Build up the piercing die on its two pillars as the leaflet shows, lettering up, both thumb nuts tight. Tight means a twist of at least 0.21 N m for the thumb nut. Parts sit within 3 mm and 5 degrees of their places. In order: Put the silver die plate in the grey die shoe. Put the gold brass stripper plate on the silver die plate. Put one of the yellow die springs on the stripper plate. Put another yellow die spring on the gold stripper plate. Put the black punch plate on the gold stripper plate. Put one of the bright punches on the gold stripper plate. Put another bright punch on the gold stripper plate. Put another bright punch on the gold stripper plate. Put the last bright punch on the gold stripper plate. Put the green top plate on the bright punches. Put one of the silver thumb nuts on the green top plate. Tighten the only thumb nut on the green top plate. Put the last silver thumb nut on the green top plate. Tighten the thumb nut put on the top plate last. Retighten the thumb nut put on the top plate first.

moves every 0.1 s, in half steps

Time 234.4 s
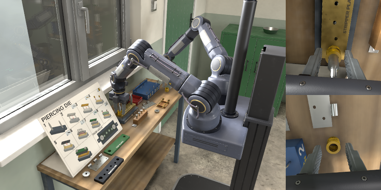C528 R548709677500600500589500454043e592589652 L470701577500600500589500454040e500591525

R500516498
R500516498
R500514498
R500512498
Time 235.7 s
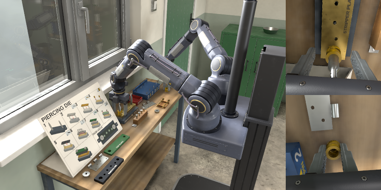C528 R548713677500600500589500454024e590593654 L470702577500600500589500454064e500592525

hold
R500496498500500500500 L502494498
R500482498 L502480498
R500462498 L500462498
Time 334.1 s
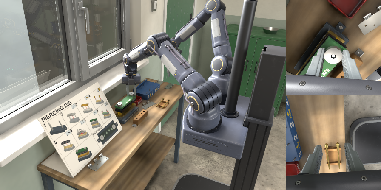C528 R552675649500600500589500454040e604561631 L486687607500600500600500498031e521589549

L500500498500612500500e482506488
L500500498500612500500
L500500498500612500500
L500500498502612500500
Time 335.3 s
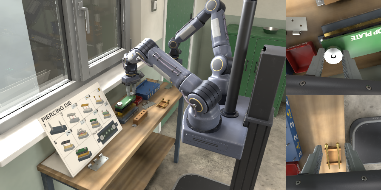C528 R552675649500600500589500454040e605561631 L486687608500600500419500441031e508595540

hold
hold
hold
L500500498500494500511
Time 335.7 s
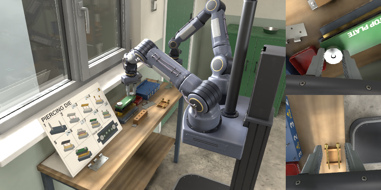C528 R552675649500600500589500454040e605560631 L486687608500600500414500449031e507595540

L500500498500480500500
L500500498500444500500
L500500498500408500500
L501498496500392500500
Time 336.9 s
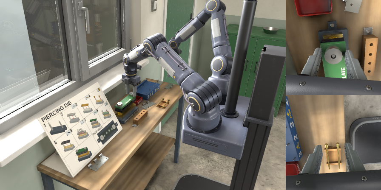C528 R552675649500600500589500454040e605561631 L486687608500600500585500447042e518589547

L500500498500390500500
L502498498500390500500
L503498497500390500500
L501498496500388500500
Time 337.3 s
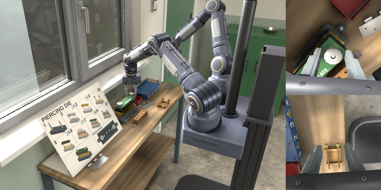C528 R552675649500600500589500454040e605561631 L486687608500600500596500527042e523589551

L500500498500390500500
L500500498500390500500
L500498498500388500500
L501496496500388500500e528506520
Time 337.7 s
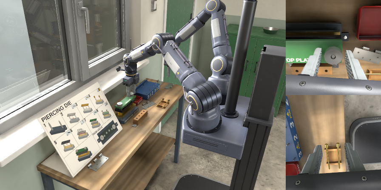C528 R552675649500600500589500454040e605561631 L486687608500600500545500589042e528589554

L501498496502390500500
L502500498502390500500
L500498498500390500500
L500498498500388500500
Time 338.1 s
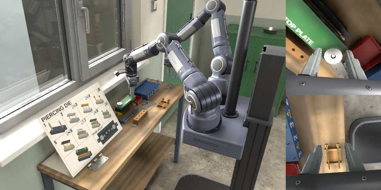C528 R552675649500600500589500454040e605561631 L486687608500600500464500593042e534590558

L501500496500390500500
L503500497500388500500
L500498498500390500500
L500498498500388500500
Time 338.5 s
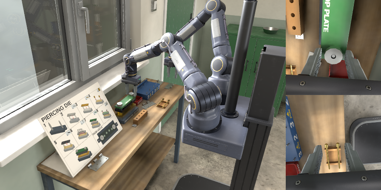C528 R552675649500600500589500454040e605561631 L486687608500600500407500537042e538592561

L500498498500390500500
L500498498502388500500e523516517
L502498498502398500500
L501498496500438500500
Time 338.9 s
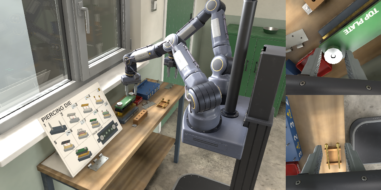C528 R552675649500600500589500454040e604560631 L486687608500600501409500459042e543595564

L501500496500476500500
hold
hold
L500498498500508500460
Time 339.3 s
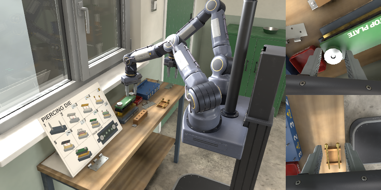C528 R552675649500600500589500454040e604561631 L486687608500600500414500449042e543596565

L500498498500520500460
L501498496500556500460
L501498496500590500500
L502498498500606500500
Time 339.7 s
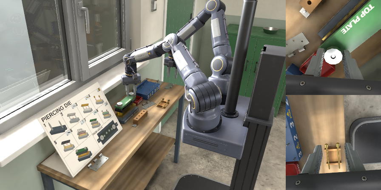C528 R552675649500600500589500454040e604561631 L486687607500600500401500486030e541594563

L500498498500610500470
L500498498500612500500
L500498498500610500500
L500498498500608500500e482494488
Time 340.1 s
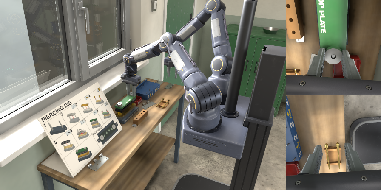C528 R552675649500600500589500454040e604561631 L486687608500600500423500564029e536591560

L500498498500610500500
L500498498500610500500
L500498498500612500500
L500498498500610500500
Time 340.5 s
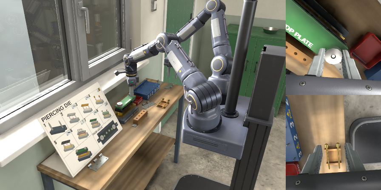C528 R552675649500600500589500454040e604561631 L486687608500600500495500600029e532590557

L500498498500610500500
L500498498500610500500
L500498498500612500500
L500498498500612500500
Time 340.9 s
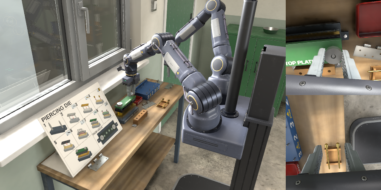C528 R552675649500600500589500454040e604561631 L486687608500600500569500572029e526589553

L500498498500612500500e480504488
L500498498500610500500
L500498498500610500500
L500498498500610500500
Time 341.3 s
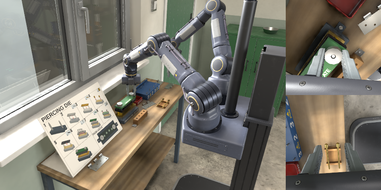C528 R552675649500600500589500454040e605561631 L486687608500600500600500507029e522589550

L500498498500610500500
L500498498500610500500
L500498498500610500500
L502498498500610500500
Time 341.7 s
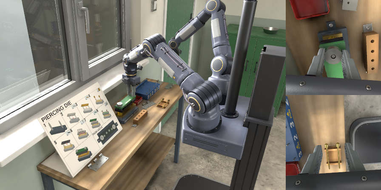C528 R552675649500600500589500454040e605561631 L486687608500600500565500424029e516590546

L502498498500612500500
L502498498500612500500
L502498498500610500500
L502498498500612500500
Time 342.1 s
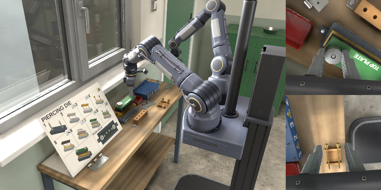C528 R552675649500600500589500454040e605561631 L486688608500600500489500401029e512592543

L502498498500612500500
L500498498500608500500
L500498498500602500500
L500498498500566500500
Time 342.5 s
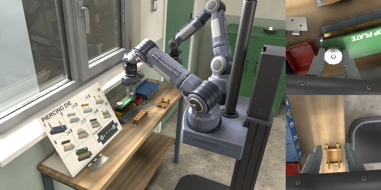C528 R552675649500600500589500454040e605561631 L486688608500600500420500440029e507595540

L500498498500522500500
L500498498500504500500
hold
hold
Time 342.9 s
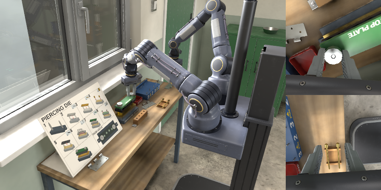C528 R552675649500600500589500454040e605561631 L486688608500600500414500449029e507596539

L500498498500492500513
L500498498500480500500
L500498498500444500500e516490512
L500498498500408500500
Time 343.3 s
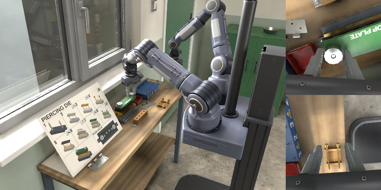C528 R552675649500600500589500454040e605561631 L486688608500600500426500433042e508594540

L503498497500390500500
L503498497500390500500
L501498496500390500500
L500498498500388500500
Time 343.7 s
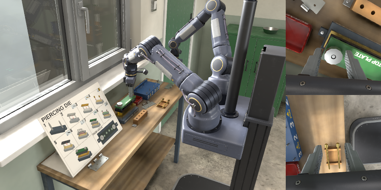C528 R552675649500600500589500454040e605561631 L486687608500600500499500400042e513592543

L500498498500390500500
L500498498500390500500
L501498496500390500500
L501498496500392500500
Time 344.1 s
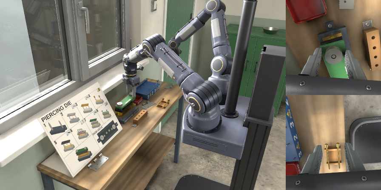C528 R552675649500600500589500454040e605561631 L486687608500600500573500432042e517590546

L502498498500390500500
L500500498500390500500
L500500498500390500500
L501498496500390500500
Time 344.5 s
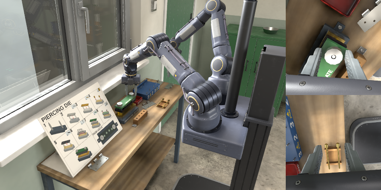C528 R552675649500600500589500454040e605561631 L486688608500600500600500507042e522589550

L503498497500388500500
L503498497500390500500
L500500498500390500500e528506522
L500498498500390500500
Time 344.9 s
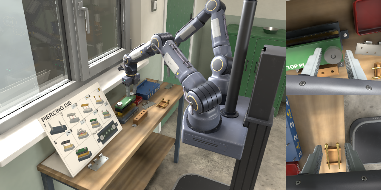C528 R552675649500600500589500454040e605561631 L486688608500600500561500579042e527589554

L500498498500390500500
L501498496500390500500
L500498498500390500500
L500498498502392500500
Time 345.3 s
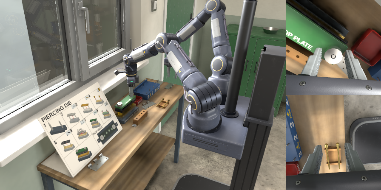C528 R552675649500600500589500454040e605561631 L486687608500600500484500599042e532590557

L500498498502390500500
L501500496500388500500
L503500497500388500500
L500498498500390500500
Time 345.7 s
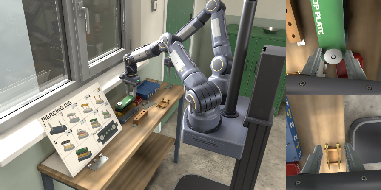C528 R552675649500600500589500454040e605561631 L486688608500600500416500555042e537592560

L500498498500390500500e525518518
L500498498500390500500
L502498498500388500500
L500498498500396500500
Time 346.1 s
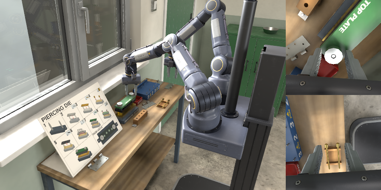C528 R552675649500600500589500454040e605561631 L486687608500600500403500475042e542595564

L501498496500434500500
hold
hold
hold
